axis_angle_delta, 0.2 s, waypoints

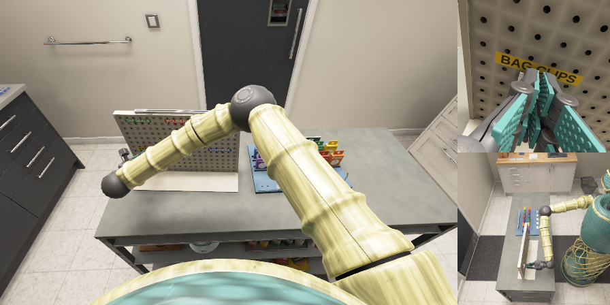R 700 367 161, 91 0 -42, 0 -100 0, 3. Base. Camera 131 3 798, 69 2 -73, 3 -100 0

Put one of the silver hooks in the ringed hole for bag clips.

position: 0.2 0.0 0.0; gripper: 1.9
base: 0.0 0.0 0.0
